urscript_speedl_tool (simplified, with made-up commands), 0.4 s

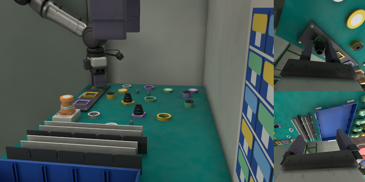R -24 22 375, 0 100 0, -16 0 -99, 94. L -153 272 1022, 0 100 0, 39 0 -92, 39. Base. Camera 302, 0 29 96, 100 1 0

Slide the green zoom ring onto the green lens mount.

right: speedl(in_tool([0.000, 0.000, 0.000, 0.00, 0.00, 0.00]), a=5)
right: rq_move(0)
left: speedl(in_tool([0.043, 0.063, -0.107, 0.00, 0.00, -0.12]), a=5)
left: rq_move(111)
set_base([0.000, 0.000, 0.000])
